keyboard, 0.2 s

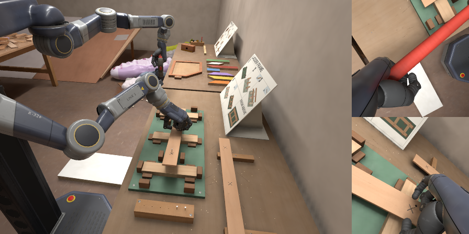R 20 511 678, 0 100 0, 99 0 -11, 25, tips 17 19 107, 17 73 108, 6 45 63, -10 42 56, -22 41 51. L -128 378 1097, -76 62 -16, -64 -75 15, 0, tips 35 -65 102, 20 -42 64, 5 -40 64, -10 -37 60, -22 -34 57. Base. Camera 573, 2 55 84, 100 -3 0

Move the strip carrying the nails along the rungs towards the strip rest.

R> d27 s3 x15 ring -1 1 0
